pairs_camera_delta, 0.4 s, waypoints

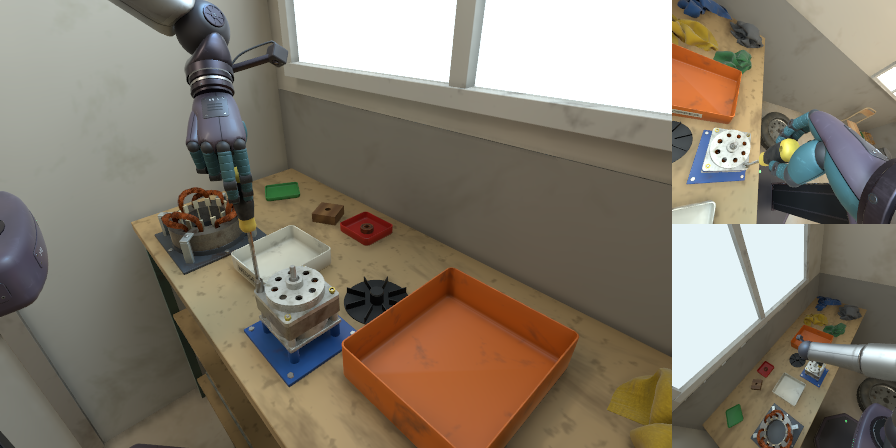R -141 -51 562, 5 86 51, 24 49 -84, 26, tips 18 24 124, 24 65 125, 5 65 125, -10 43 55, -22 42 51. Base. Camera 1360, -5 -86 -51

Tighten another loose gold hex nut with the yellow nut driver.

position x=+0 y=+0 z=+0 grip=+15 thumb thumb_x=-1 thumb_y=-6 thumb_z=+0 index index_x=+0 index_y=+9 index_z=+0 middle middle_x=+1 middle_y=+10 middle_z=+0 ring ring_x=+0 ring_y=-1 ring_z=+4 little little_x=+1 little_y=-1 little_z=+1 | base forward=+0 left=+0 turn_left=+0.0
